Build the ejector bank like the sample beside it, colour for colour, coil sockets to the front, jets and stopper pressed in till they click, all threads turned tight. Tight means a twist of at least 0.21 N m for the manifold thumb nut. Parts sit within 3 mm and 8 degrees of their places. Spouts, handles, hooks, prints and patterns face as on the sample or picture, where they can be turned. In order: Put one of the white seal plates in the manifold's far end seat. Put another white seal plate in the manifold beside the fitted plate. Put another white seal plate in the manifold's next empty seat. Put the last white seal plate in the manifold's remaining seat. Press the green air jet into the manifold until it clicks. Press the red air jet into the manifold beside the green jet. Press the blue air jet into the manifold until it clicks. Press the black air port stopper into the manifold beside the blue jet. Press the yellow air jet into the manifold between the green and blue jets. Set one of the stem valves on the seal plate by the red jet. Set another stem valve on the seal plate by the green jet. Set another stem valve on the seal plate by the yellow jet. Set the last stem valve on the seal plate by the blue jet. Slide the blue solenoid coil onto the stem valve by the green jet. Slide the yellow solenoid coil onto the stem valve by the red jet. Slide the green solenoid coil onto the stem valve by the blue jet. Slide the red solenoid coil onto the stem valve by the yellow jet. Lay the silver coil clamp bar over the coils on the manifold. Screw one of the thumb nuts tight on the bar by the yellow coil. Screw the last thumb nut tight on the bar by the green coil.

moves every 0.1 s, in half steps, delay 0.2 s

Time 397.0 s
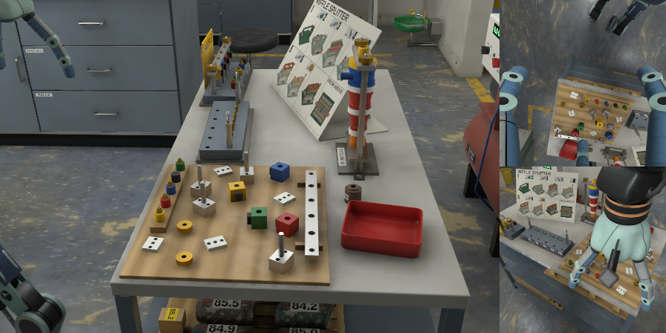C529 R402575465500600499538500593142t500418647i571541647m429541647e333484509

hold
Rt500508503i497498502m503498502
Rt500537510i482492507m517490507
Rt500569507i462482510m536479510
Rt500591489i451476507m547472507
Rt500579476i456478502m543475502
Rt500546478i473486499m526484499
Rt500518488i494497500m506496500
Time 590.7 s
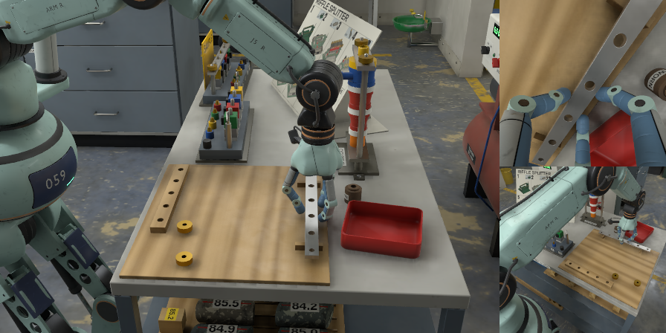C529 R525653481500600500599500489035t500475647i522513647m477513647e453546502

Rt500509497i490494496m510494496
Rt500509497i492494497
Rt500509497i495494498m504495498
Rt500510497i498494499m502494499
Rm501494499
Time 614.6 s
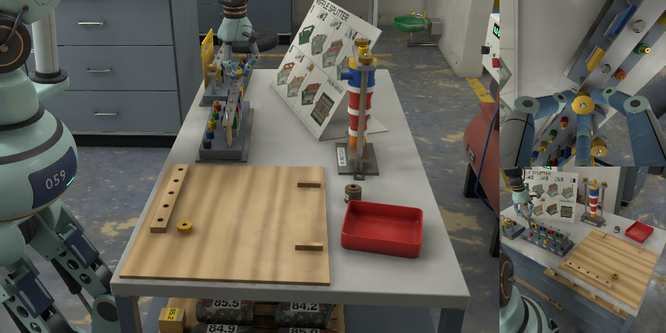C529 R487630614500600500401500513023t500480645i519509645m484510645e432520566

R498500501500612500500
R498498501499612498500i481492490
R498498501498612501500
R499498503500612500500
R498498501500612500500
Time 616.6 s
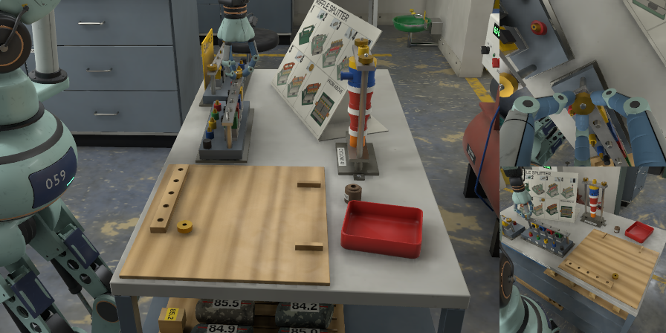C529 R487630614500600500539500408023t500481645i517510645m483509645e432520566

R500498500498612501500t500503499i495498498m505497498
R500498500498604501500t500499500i501500500m499500500
R498500501499566498500t500497500i502502500m497501500
R498500501t500497500
hold
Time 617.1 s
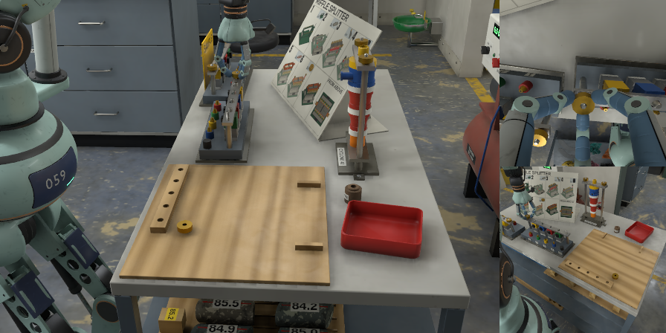C529 R487630614500600500446500416026t500479645i519510646m482510646e432520566

hold
R500500500501454502500
R500500500501408502500
R500500500500388500500
R500500500500388500500t500499500i501500500m498501500
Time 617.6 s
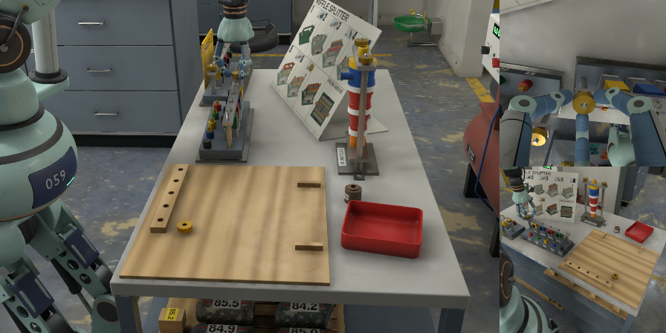C529 R487630614500600500462500407030t500477645i520512646m480511645e432520566

R500500500500388500500t500498501m498502501
R500500500503388501500
R500500500503388501500i502501501
R502500499500388500500t500499500m499501500
R500500500500386500500t500499500m499501500
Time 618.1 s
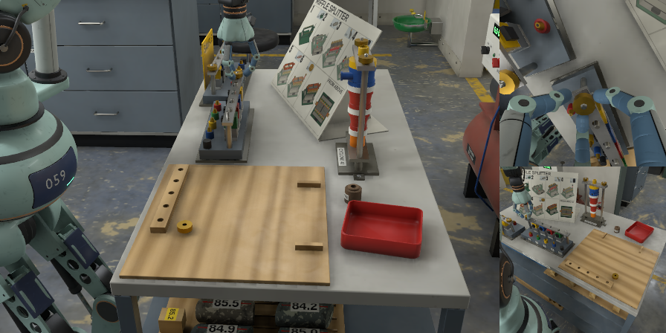C529 R487630615500600500561500421033t500475646i521512646m478512646e432520567

R500500500501388502500
R500500500501388502500
R500500500500388500500
R500500500502386499500
R500500500503386501500t500499500
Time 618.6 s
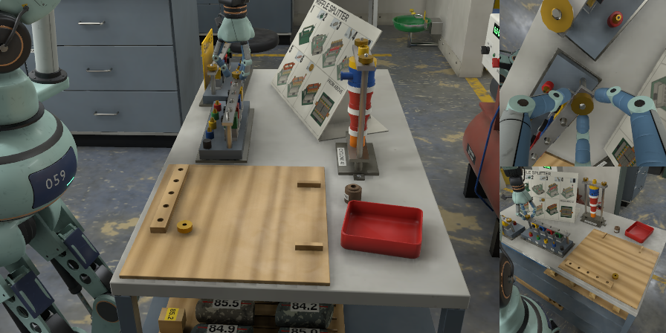C529 R487630614500600500599500513036t500474646i522513646m477513646e432520567

R500500500500386500500
R500500500500388500500
R500500500500388500500
R500500500500388500500
R500500500501388502500
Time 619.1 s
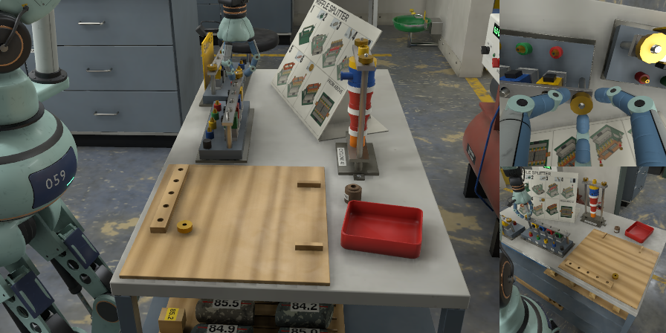C529 R487630614500600500538500592036t500473646i522513646m477513646e432520566

R500500500501388502500
R500500500500386500500
R500500500502386499500
R500500500502388499500
R500500500500390500500
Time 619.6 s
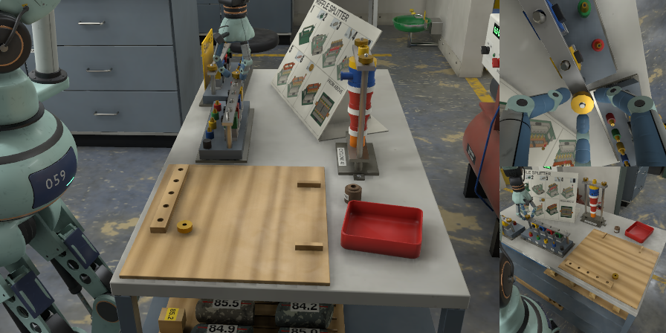C529 R487630614500600500439500579037t500473646i522513646m477513646e432520567

R500500500500386500500
R500500500501388502500t500505500i495497500m504497500
R500500500501388502500t500503500i498499500m501499500
R500500500500394500500t500506498i491495497m508495497
R500500500502434499500t500504500i500499500m504498500
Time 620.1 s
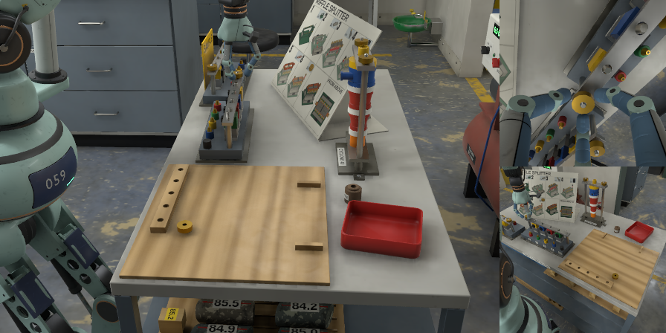C529 R487630614500600500401500488033t500476646i521512647m479512646e432520566

R500500500502476499500
R500500500500496500500t500498501i500499500m499501501
Rt500504498i490494496m507496497
Rt500507496i487493494m511494494
R500500500500508500500t500505498i491495496m508496496
